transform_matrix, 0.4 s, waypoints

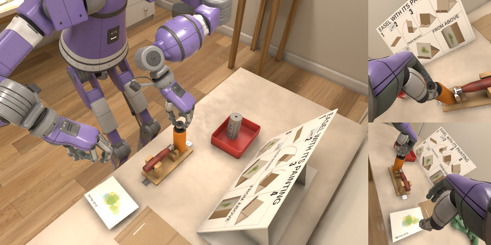R 439 -370 222, 0 0 -100, 72 70 0, 51, tips 15 14 124, 24 80 125, 7 80 125, -10 40 66. L 473 -87 148, 0 0 -100, -96 -30 0, 10, tips 16 -28 124, 15 -62 125, 6 -44 66, -10 -41 58. Base. Camera 887 -520 803, -46 50 -74, 72 69 2
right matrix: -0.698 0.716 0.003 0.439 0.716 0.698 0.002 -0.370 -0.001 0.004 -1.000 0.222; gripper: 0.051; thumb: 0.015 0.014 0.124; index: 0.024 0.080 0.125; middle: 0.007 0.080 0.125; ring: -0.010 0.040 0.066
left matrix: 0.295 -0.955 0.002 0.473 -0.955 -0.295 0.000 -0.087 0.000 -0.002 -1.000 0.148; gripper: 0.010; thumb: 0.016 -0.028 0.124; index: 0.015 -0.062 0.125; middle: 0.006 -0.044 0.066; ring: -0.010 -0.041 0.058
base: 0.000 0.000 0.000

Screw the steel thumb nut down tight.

right matrix: -0.698 0.717 0.003 0.439 0.717 0.698 0.000 -0.370 -0.002 0.002 -1.000 0.222; gripper: 0.050; ring: -0.010 0.040 0.065
left matrix: -0.498 -0.867 -0.003 0.472 -0.867 0.498 0.004 -0.086 -0.002 0.005 -1.000 0.148; gripper: 0.000; thumb: 0.015 -0.042 0.120; index: 0.018 -0.049 0.122; middle: 0.006 -0.046 0.062; ring: -0.010 -0.042 0.056
